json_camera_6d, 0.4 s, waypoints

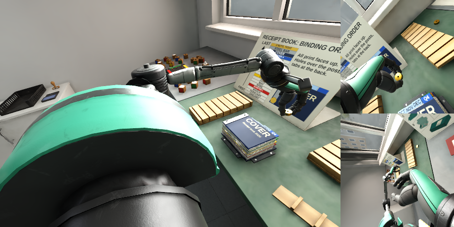R 375 97 -55, -59 -60 55, 66 4 75, 19, tips 15 30 124, 24 64 125, 6 64 125, -10 40 66, -22 39 59. L 407 -8 541, 18 78 60, -96 28 -7, 18, tips 15 -30 124, 24 -62 126, 7 -64 125, -10 -43 56, -22 -42 51. Base. Head 73 34. Camera 1249, -18 -78 -60
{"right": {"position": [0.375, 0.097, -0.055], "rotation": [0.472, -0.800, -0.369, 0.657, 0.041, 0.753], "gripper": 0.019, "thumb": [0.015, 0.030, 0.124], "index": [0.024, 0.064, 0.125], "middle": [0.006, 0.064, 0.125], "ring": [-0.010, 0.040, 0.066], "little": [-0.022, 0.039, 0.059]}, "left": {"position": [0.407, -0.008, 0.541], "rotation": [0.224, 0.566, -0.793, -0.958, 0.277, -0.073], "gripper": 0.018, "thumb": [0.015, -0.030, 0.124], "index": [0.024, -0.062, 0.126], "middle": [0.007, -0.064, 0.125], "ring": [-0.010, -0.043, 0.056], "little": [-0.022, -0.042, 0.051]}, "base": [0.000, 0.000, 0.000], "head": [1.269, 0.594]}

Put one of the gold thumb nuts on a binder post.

{"right": {"position": [0.375, 0.097, -0.054], "rotation": [0.472, -0.801, -0.369, 0.657, 0.041, 0.752], "gripper": 0.019, "thumb": [0.015, 0.030, 0.124], "index": [0.024, 0.064, 0.125], "middle": [0.006, 0.064, 0.125], "ring": [-0.010, 0.040, 0.066], "little": [-0.021, 0.039, 0.059]}, "left": {"position": [0.319, -0.037, 0.574], "rotation": [-0.299, 0.628, -0.718, -0.938, -0.056, 0.342], "gripper": 0.003, "thumb": [0.016, -0.040, 0.121], "index": [0.023, -0.057, 0.124], "middle": [0.006, -0.059, 0.123], "ring": [-0.010, -0.044, 0.056], "little": [-0.021, -0.042, 0.052]}, "base": [0.000, 0.000, 0.000], "head": [1.266, 0.595]}
